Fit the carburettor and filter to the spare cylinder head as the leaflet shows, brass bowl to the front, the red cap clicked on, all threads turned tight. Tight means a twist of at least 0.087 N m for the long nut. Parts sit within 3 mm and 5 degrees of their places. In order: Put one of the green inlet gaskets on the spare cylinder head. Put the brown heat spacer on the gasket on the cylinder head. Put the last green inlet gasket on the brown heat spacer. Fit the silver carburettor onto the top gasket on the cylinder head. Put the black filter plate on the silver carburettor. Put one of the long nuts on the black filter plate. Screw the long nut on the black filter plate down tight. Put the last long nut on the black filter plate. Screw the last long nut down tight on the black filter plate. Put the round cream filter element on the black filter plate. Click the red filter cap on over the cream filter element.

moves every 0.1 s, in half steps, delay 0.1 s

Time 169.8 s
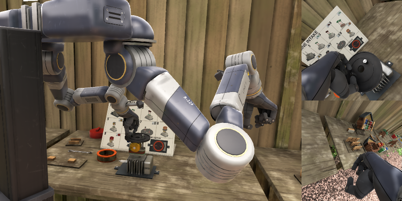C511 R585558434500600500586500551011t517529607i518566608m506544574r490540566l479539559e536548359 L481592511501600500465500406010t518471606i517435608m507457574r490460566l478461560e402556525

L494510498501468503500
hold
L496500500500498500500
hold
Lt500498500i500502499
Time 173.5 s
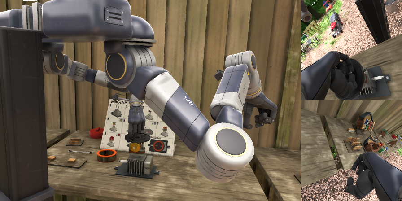C511 R585558434500600500586500551011t517529607i518566608m506544574r490540566l479539559e536548359 L482594510500600499512501599000t517464606i522444608m507455563r490458556l478458551e419523540

L495500496503602499500e594484479
L493500497502602501500t502488494i502511493
L492500499502602501500e574478474
L494500500503598499500e562474476
L493500501503566499500i498512492
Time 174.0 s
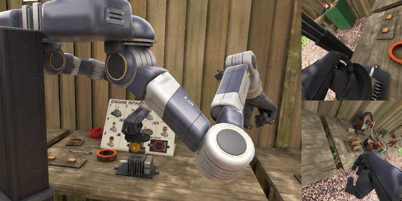C511 R585558434500600500586500551011t517529607i518566608m506544574r490540566l479539559e536548359 L482594509500600499589501546000t519465606i524446608m507455563r490457556l478458551e439518534

L495500502502526501500
hold
Li501511493
Lt502490495i501509494
L498500499501500498500t501496498i501504498
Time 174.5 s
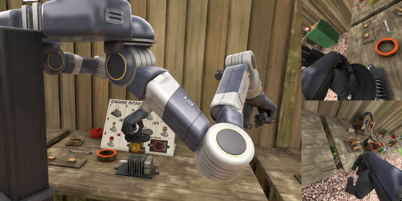C511 R585558434500600500586500551011t517529607i518566608m506544574r490540566l479539559e536548359 L481594510499600499596501526001t519465606i519445608m507455563r490457556l478458551e441517533

Lt500501500i501500500
Lt499502500i500498500
Lt499504500i500497500
Lt500504500i500496499
Lt499505501i499492500m500501504r500501504l500501503
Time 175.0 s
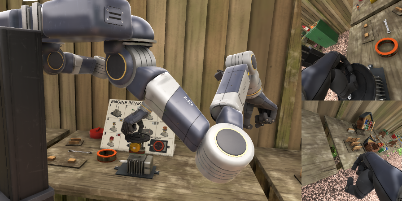C511 R585558434500600500586500551011t517529607i518566608m506544574r490540566l479539559e536548359 L481594510500600500597500526005t519469606i519442608m507455563r490457556l478458551e441517533

Lt499502500m500502507r500501503
Lt499500500i499496500m500502507r500502507l501502506
Lm499500506r500501504l501501503
L496498500500498500500m499500505l500500503
L496496498500486500500r500500502l500500502
